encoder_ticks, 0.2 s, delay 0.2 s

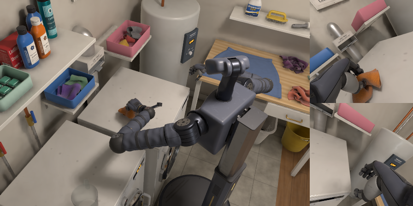R joints -22 63 18 129 41 -57 44, 459 -376 986, 22 11 -97, 97 -15 21, 42, tips 15 19 124, 21 75 125, 4 75 125, -13 76 122, -27 78 109. L joints 62 41 -94 114 -4 -65 92, 561 91 921, 43 -9 -90, -89 11 -44, 8, tips 14 -35 124, 21 -58 125, 4 -59 125, -13 -55 122, -28 -56 110. Torso joints 744. Base. Camera -346 933 2224, 46 -53 -71, -71 -70 6
1796,2761,2251,3518,2517,1397,2546,42,15,19,124,21,75,125,4,75,125,-13,76,122,-27,78,109,2748,2514,983,3346,1999,1308,3096,8,14,-35,124,21,-58,125,4,-59,125,-13,-55,122,-28,-56,110,744,0,0,2048

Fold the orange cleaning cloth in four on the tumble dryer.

1797,2761,2247,3516,2516,1399,2545,42,15,18,124,21,75,125,4,76,125,-13,76,122,-27,78,109,2743,2513,962,3342,2097,1307,3066,0,16,-46,121,21,-52,124,4,-56,124,-13,-54,121,-28,-55,109,745,0,0,2048
